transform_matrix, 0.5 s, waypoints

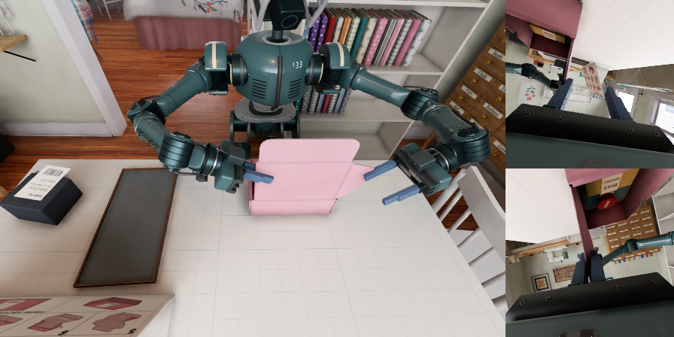R 544 -82 174, -1 90 -43, -100 0 3, 7. L 588 171 174, 18 -89 -43, 98 21 -1, 60. Base. Camera 892 -151 584, -67 7 -74, 7 100 3
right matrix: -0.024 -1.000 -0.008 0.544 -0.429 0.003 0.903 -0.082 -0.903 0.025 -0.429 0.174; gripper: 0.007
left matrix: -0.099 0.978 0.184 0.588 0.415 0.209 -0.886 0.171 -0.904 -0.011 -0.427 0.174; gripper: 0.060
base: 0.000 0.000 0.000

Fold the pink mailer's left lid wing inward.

right matrix: -0.026 -1.000 -0.006 0.544 -0.428 0.006 0.904 -0.082 -0.903 0.026 -0.428 0.174; gripper: 0.000
left matrix: -0.099 0.978 0.184 0.546 0.415 0.208 -0.886 0.150 -0.905 -0.011 -0.426 0.174
